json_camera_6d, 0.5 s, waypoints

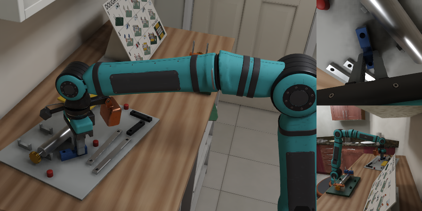R -229 123 1201, -6 83 55, -49 -51 71, 16. Camera 807, 6 -83 -55
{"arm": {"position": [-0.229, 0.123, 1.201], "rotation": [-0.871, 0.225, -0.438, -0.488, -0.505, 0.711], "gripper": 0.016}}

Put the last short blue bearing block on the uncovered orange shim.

{"arm": {"position": [-0.217, 0.101, 1.198], "rotation": [-0.873, 0.222, -0.434, -0.484, -0.507, 0.713], "gripper": 0.000}}
